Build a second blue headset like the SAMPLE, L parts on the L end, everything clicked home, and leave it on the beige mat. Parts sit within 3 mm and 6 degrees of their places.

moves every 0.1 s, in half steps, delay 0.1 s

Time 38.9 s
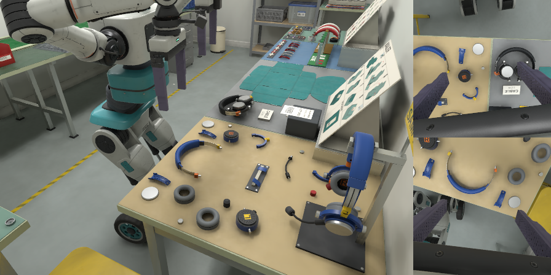C534 R475585426500600500472500404128e402528410 L500571497500600500527500596128e501516571

hold
B500500498
B500500492
B500500483
B500500474
R498500498 B500500466
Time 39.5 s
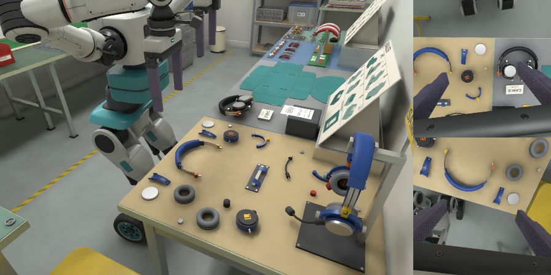C534 R471585424500600500469500405128e399528410 L498571494500600500531500595128e502516569

B500500459
L498500498 B500500452
B500500445
R498500500 B500500439
B500500434
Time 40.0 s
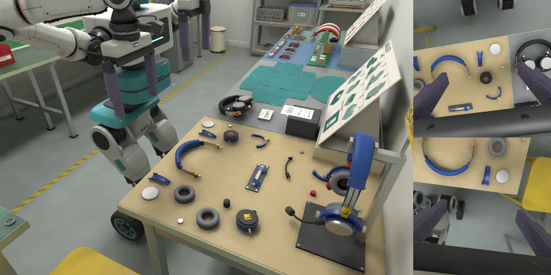C534 R449585416500600500452500412128e377529415 L488571480500600500548500588128e506516554

B500500430
B500500426
B500500423
B500500421
B500500420
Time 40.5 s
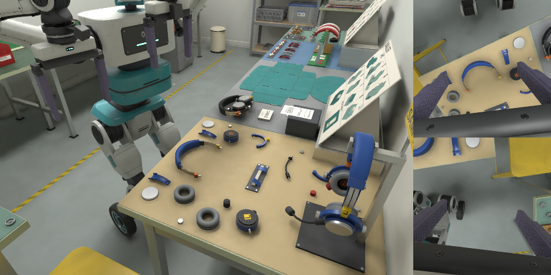C534 R413585412500600500429500429128e345529430 L469571462500600500570500571128e506516529

B500500419
B500500420
B500500422
B500500424
B500500427
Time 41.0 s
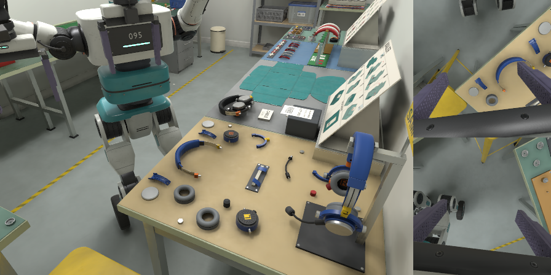C534 R374585419500600500411500454128e315529457 L443571450500600500589500546128e499516502

B500500431
B500500436
B500500441
B500500448
B500500455
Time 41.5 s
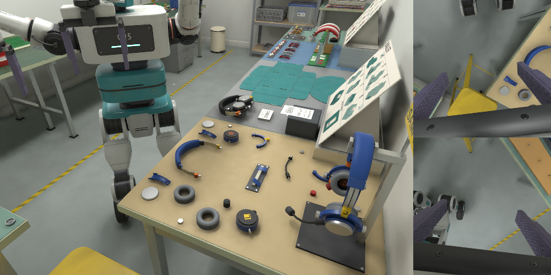C534 R344585435500600500402500480128e295529491 L418571446500600500598500521128e484516479

B500500462
B500500469
R502500498 B500500477
L502500500 B500500486
B501500494
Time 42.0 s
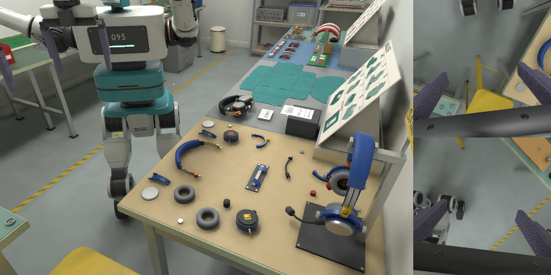C534 R333585443500600500401500490128e291529503 L408571446500600500599500511128e478516473

B506500499
B518500501
B532500500
B544500500
B553500500
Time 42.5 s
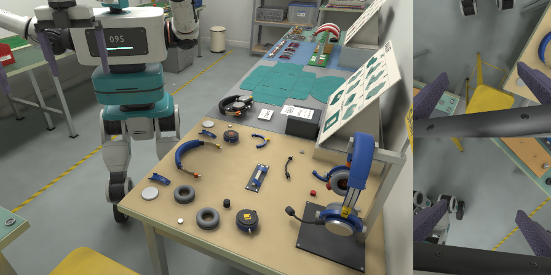C534 R334584433500600500400500490128e292528497 L409571437500600500599500510128e478516465

B558500500
B560500499
B559500500
L500500500 B554500500
B545500500
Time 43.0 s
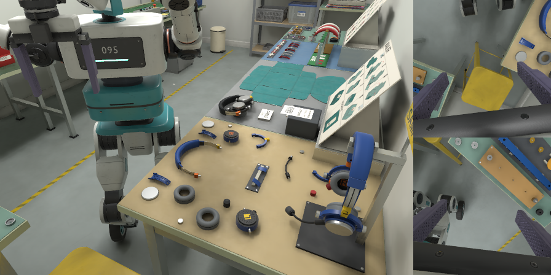C534 R338585398500600500400500490128e295528459 L413571401500600500599500510128e482516427

B534500500
B521500500
B508500500
B501500505
B499500514
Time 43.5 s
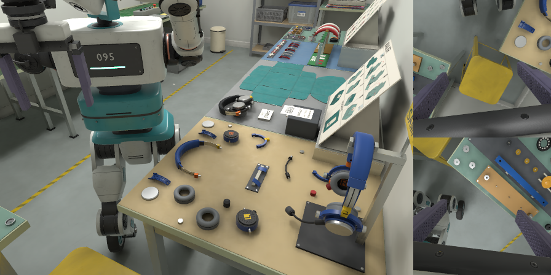C534 R339585387500600500400500490128e297528449 L414571391500600500599500510128e483516417

B499500525
R502500498 B500500535
R502500500 L502500500 B501500543
R502500498 B501500551
L502500500 B500500559
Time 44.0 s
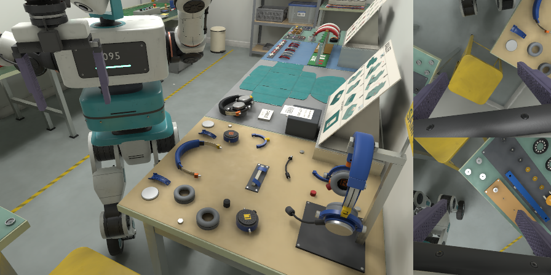C534 R351585378500600500402500478128e301528436 L426571391500600500597500523128e490516424

R502500500 B500500566
B500500571
R502500500 L502500500 B500500574
B500500576
B500500578
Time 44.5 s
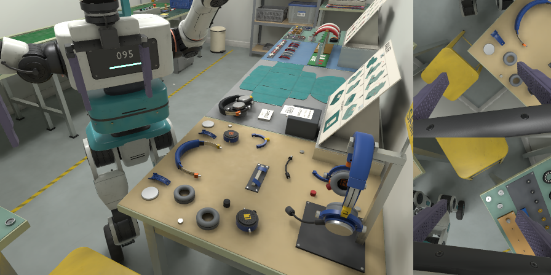C534 R386585362500600500413500450128e322528400 L453571396500600500586500550128e506516449

B500500578
B500500577
B500500574
B500500569
B500500564
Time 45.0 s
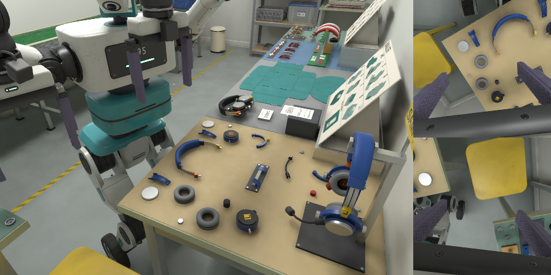C534 R419585357500600500429500429128e345528379 L475571408500600500570500571128e512516470

B500500558
B500500550
R498500500 B500500542
L498500498 B500500533
B500500523
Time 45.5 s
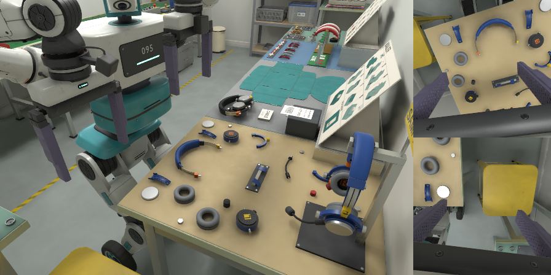C534 R446585359500600500446500416128e372528364 L490571420500600500554500584128e513516491

B500500513
R498500498
hold
hold
hold
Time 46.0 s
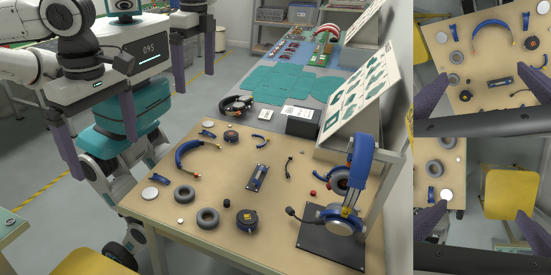C534 R448585360500600500447500415128e374528363 L491571422500600500552500585128e513516493

L500500500
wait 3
Le514520492
Le524538484
Le522542482
L498504500500498500460e518540482
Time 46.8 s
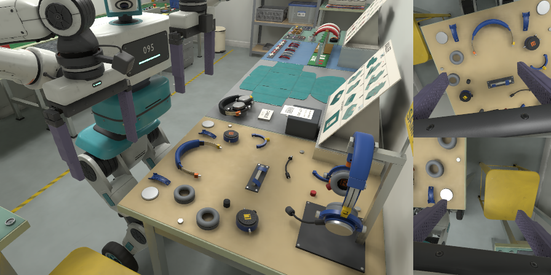C534 R448585360500600500447500415128e374528363 L491571422500600500552500585128e515520491

L492524502500484500460e520538488
L486546504500466500460e518528496
L484558506500452500460e514516504
L484560506500442500460
L482558506500438500460
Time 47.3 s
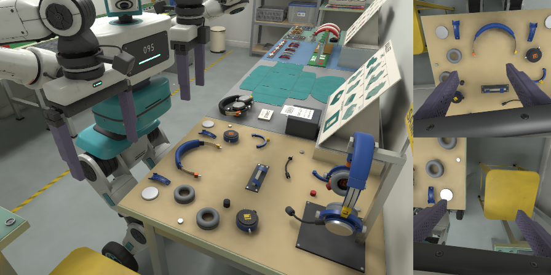C534 R448585360500600500447500415128e374528363 L489580422500600500531500595088e520529489

L484554504500438500460
L486548504500438502460
L486546506500438502463
L486546506500438500500
L486546504500438500500
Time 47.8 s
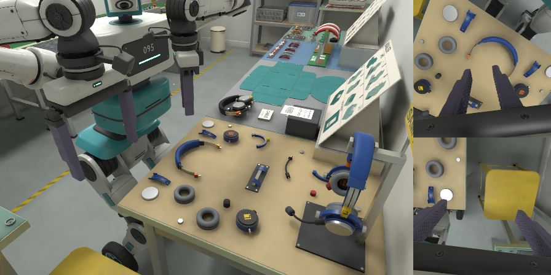C534 R448585360500600500447500415128e374528363 L484594424500600500472500596034e521530489

L488544504500438500500e494494498
L488544504500438500500
L486544502498438500500
L486546504498440500500
L488548504500438500500
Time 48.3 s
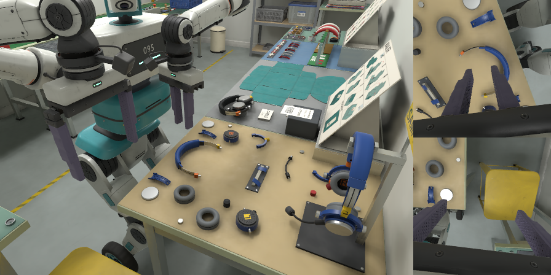C534 R448585360500600500447500415128e374528363 L480608425500600500419500559034e520530488

L488550504500438502500
L486552504500438502500
L484556506500438500500
L482562506500440500500e484500480
L482568506500446500500
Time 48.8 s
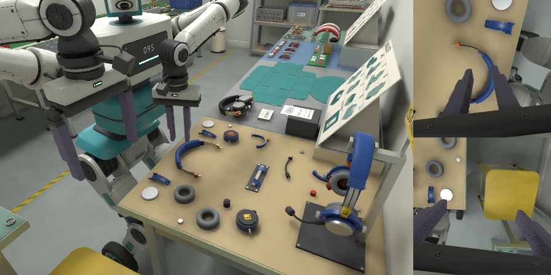C534 R448585360500600500447500415128e374528363 L477622426500600500400500510034e518531485

L488562504500464500500
L490552502498484500500
L494530502498494500500
L498510502
hold
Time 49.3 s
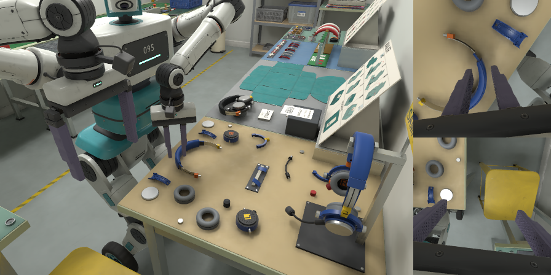C534 R448585360500600500447500415128e374528363 L473636427500600500402500481034e515534479

hold
L502526498
L502552498
L502552500
L500534500
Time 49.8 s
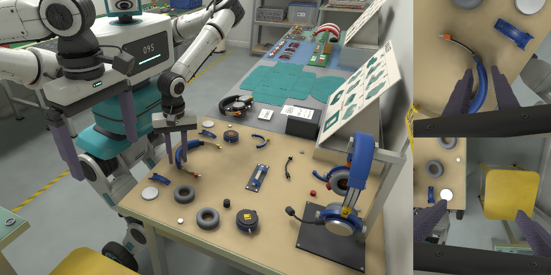C534 R448585360500600500447500415128e374528363 L474645427500600500402500481034e515538477

L500516500
L500506500
hold
L500500500500500500466
hold
hold
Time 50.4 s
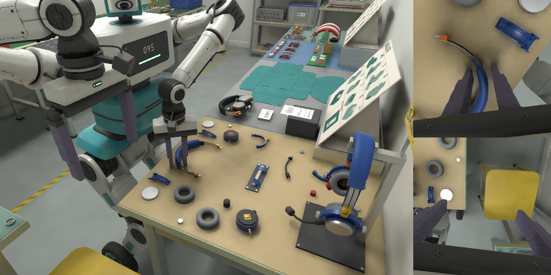C534 R448585360500600500447500415128e374528363 L474647427500600500402500481034e515539476

hold
hold
hold
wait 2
R504510510500518500460 L500468500500496502500
R510520520500538500460 L500446498500492504500
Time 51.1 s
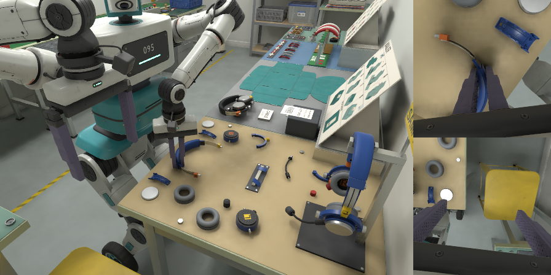C534 R448585360500600500446500416128e374528363 L474646427499600500402499481015e515539476

R512524524500552500460 L498474492502490506500
R512526524500562500500 L496516488502490506500
R510526522500566500500 L498534492500492504500
R510522522500566498460 L500534498
R510518520500566498460 L500520500
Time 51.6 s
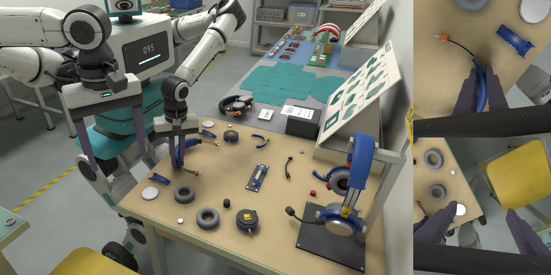C534 R451592366499600499410499457088e376524365 L473645426495600500404495473015e516540477

R510518518502564500460
R508520518502564500460
R508520520500566498460
R510520520500566498467
R510520518500566500500
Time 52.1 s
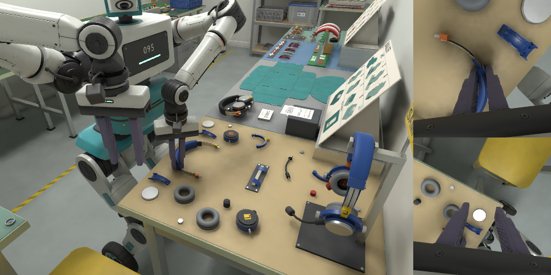C534 R454597371500600500402500518037e380517369 L473647425495600500404495473015e516541477

R510520518500566500500
R510520522500566500500e518488506
R510524524500564500500e516504492 L500500500
R510524522500562498500e516506490
R510522522500552498500e516504490
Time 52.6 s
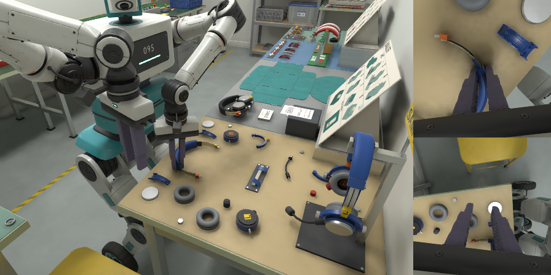C534 R457603377499600500431500572033e385513371 L473647425495600500404495473015e516541477

R508518518500536500500e516506490
R506512510502520500500e508506492
hold
hold
hold
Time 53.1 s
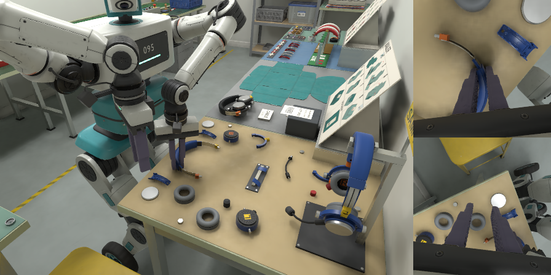C534 R458607380500600500450500587033e389514369 L473647425495600500404495473015e516541477

L500500500500500500513
hold
hold
hold
L504482504500500500511
L508448508
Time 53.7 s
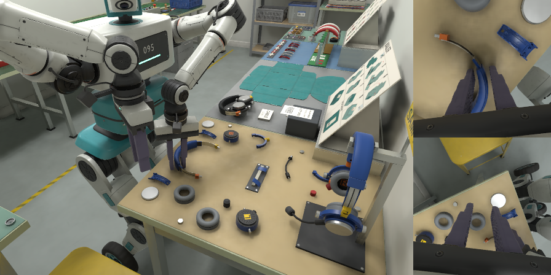C534 R458607380500600500450500586033e389514369 L473647426495600500404495473038e516540477

R484506496502498496500 L520426526
R458518486504496492500 L540422554
R446528490508492488500 L549436566
R452534506510488488500 L542460560502500500500
R458536516510486488500e422578493 L538478554e520478560
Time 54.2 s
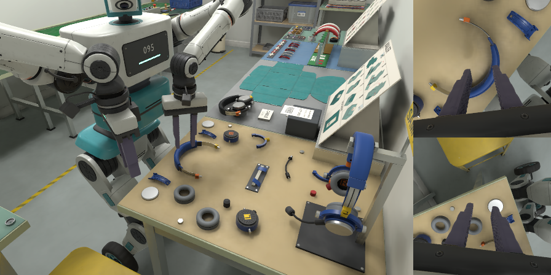C534 R451610379506600504447499585033e375523366 L481630435495600499404495473039e523530492

R462536520510484488500e430554511 L538482552502498500500
R478534542516474482500e446552512 L549478566504484502500
R501534570520460478500 L565476585508468504500
R519530578520450476500 L575478595512452506500
R525522572518446476500 L577482599514442506500
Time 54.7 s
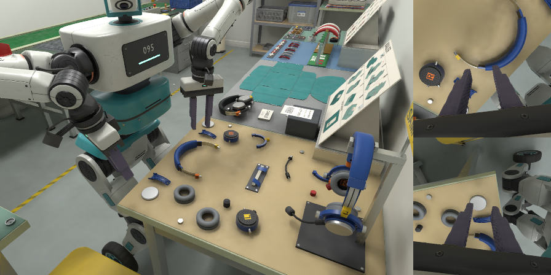C534 R444620389519596521428499570033e358540366 L494623453494600501408495461039e530526515

R527516562516444476500 L577484597516442506500
R526512554512444476500 L577486595518446504500e497506600
R526510548508444478500 L569490581514458502500e491504580
R524510544506442478500 L553492562510472500500e495514562
R524508542502442478500 L532496536506484500500e500518536
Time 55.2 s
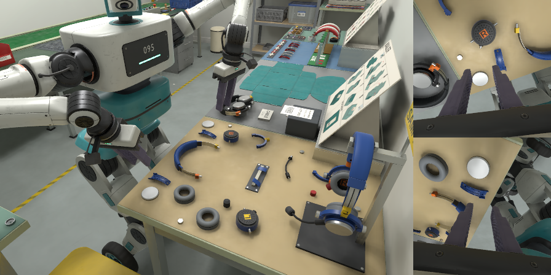C534 R452625407521586547403514518033e366568357 L516619481486599508440498420039e530529548

R524508540500442476500 L514500514504494500500
R522508538498442478500
R522508538494442478500 L500500500
R524506536492442478500
R522506536490442480500
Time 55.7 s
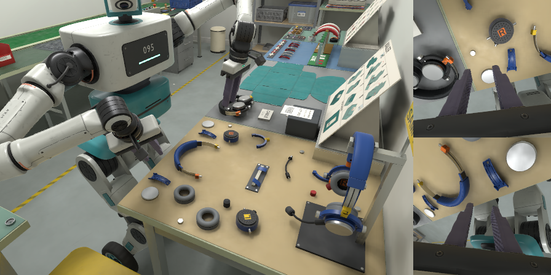C534 R458627417512583554411533469033e382591356 L519618484485598510444500417039e531530549

R522506534488442480500
R522506534488442480500
R524506534486444480500
R524506534484444480500e592496507
R524506534482444480500e590470501
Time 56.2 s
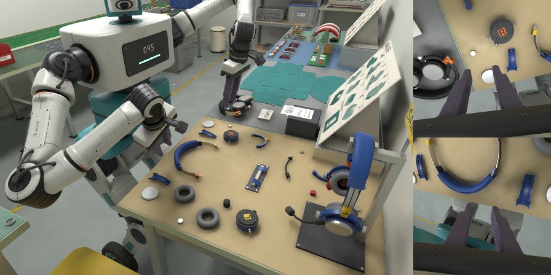C534 R464629427499588547449540424033e408603359 L519618484486598510444500417039e531530549

R526506534480444482500e592460503
R528508536478444482500e596450509
R528508538478444482500e594448517
R528508540476446484500e596446529
R532508540474448486500e600438541
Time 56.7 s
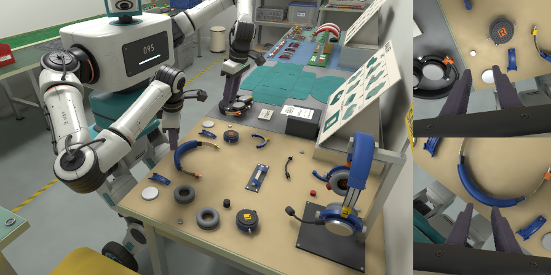C534 R472631437494596526505526404033e435591361 L519618484486598510444500417039e531530549

R536510544474448486500e598440555
R538512548474450486500e593440567
R536516546482464490500e571456563
R532522540492484494500e542488548
R522518526e520504528
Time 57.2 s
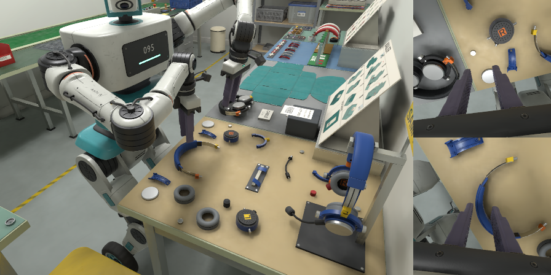C534 R482635450499600500551500414033e462576380 L519618484486598510444500417039e531530549

hold
hold
hold
hold
R500528502
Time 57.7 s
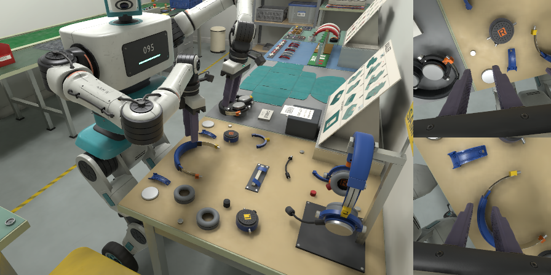C534 R484636452500600500551499414033e463576381 L519618484485598510444500417039e531530549

R500554502502502502500
R500550500
R500534500
R500518500
hold
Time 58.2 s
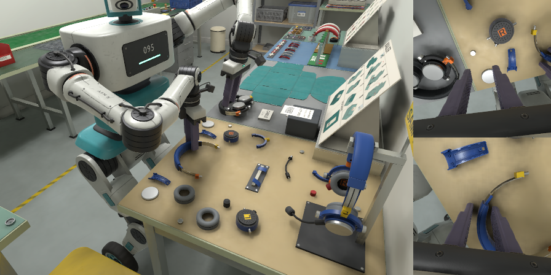C534 R484646452499600500550501413033e462582381 L519618484485598510444500417039e531530549

hold
R500500500500500500466
hold
hold
hold
hold
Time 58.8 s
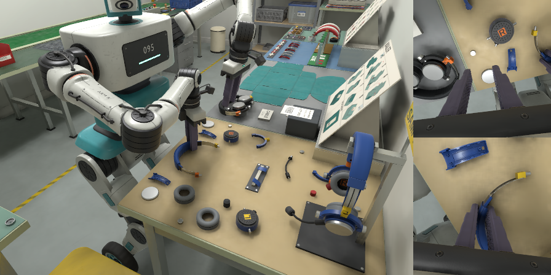C534 R484647452499600500550501413015e462582380 L519618484485598510444500417039e531530549

hold
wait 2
R500470496504502498500
R502440492510504498500
R504422486524512496500
R504412480538520492500 L496502498
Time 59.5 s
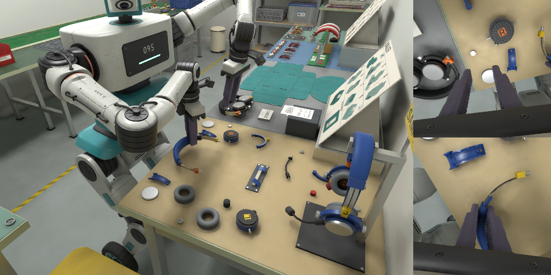C534 R485639451501600507548505412015e460579378 L519618484485598510444500417039e531530549

R504412476548524492500 L470516486
R504416478550524496500 L438532473
R506416476550522498500 L418550465
R506418476546518498500 L410560463
R504432480534514500500 L428560473
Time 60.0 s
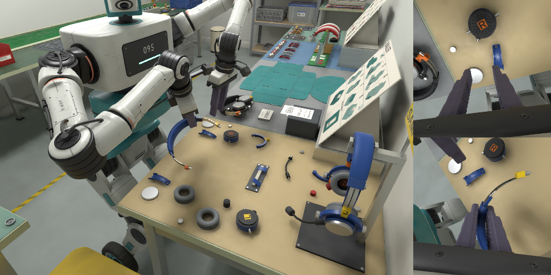C534 R486614445513587548529543415015e435580358 L504627478486598510444500417039e532529539

R504450484522508500500 L454552484e504508442
R504472492512504500500 L478530494
L494508498
L500500500
hold
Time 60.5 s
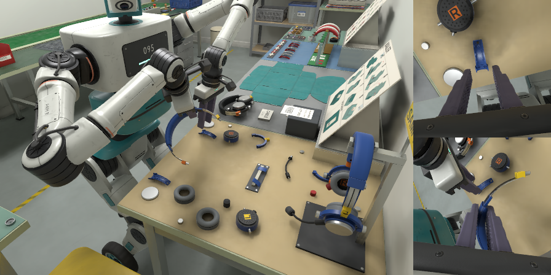C534 R487605442516579560525555421015e425581354 L495636474486598510444500417039e534531526

L500500500
hold
L498516502
L496542504
L494552506
L496542504
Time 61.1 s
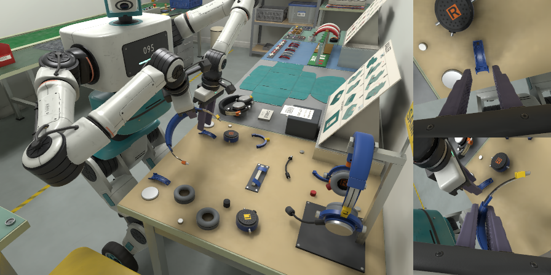C534 R487605442516579560525555420015e425581354 L495640475485598510444500417039e535533524

L498526502
hold
hold
hold
L500500500500500500461
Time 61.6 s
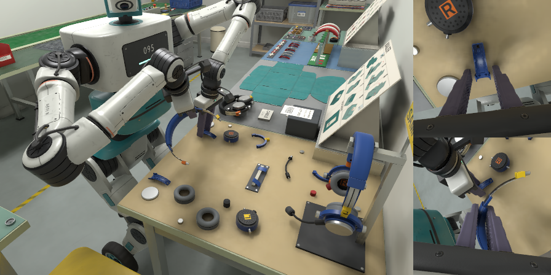C534 R487605442516579560525555420015e425581354 L494646476485598510444500417039e536536521

hold
hold
hold
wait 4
L506470486496500502500
L516440468492498506500
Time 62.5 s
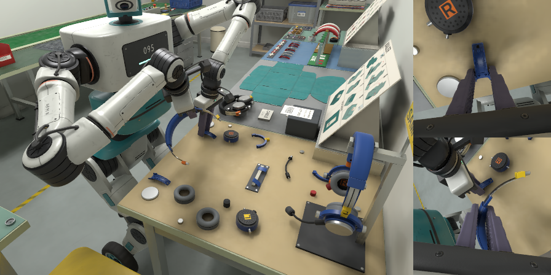C534 R487605442516579560525555420015e425581354 L494646476485598510444500417027e536536521

L530430442482494516500
L539434418472492528500
L547438408464490534500
L549440402458490538500
L547442400454488540500
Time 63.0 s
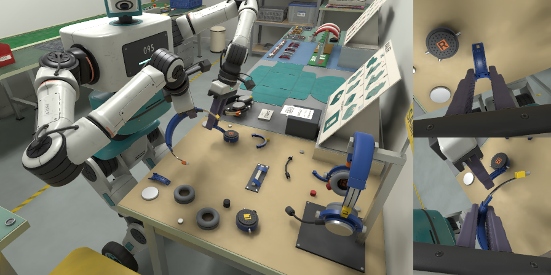C534 R487605442516579560525555420015e425581354 L503629458467594489451473417027e537540535

L547444398454488540500
L547442398456488538500
L535444402462490534500e510554474
L489456430470492526500e504534488
L442470468480494518500
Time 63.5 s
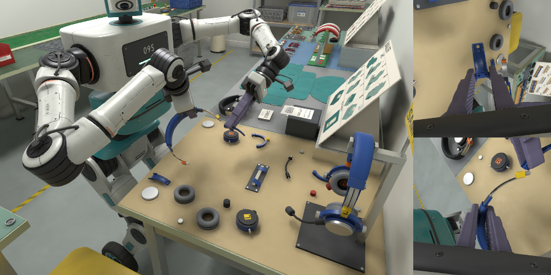C534 R487605442516579559525555420015e425581354 L515613430440564452478429434027e541558536

L412474513490496508500
L408476543496498502500
L428478549
L454482538
L476490520
